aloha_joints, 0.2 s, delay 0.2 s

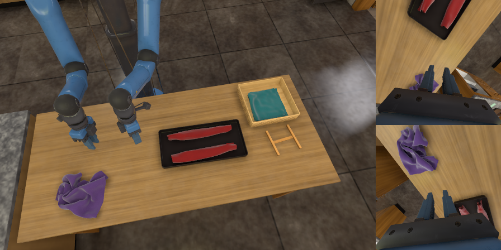R joints -9 23 100 -2 -108 -62, 596 -148 286, 26 0 -97, -91 34 -24, 24. L joints -21 29 90 -5 -104 -51, 607 32 285, 26 0 -97, 91 34 24, 24. Torso joints 839. Base. Camera 996 196 1121, -44 7 -90, 19 98 -2
[-0.370, 0.500, 1.568, -0.095, -1.821, -0.894, 0.25, -0.150, 0.400, 1.738, -0.044, -1.879, -1.090, 0.25, 0.839, 0.000, 0.000, 0.000]

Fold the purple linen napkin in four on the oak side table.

[-0.369, 0.499, 1.568, -0.094, -1.821, -0.895, 0.25, -0.152, 0.400, 1.738, -0.045, -1.879, -1.089, 0.25, 0.839, 0.004, -0.088, 0.006]
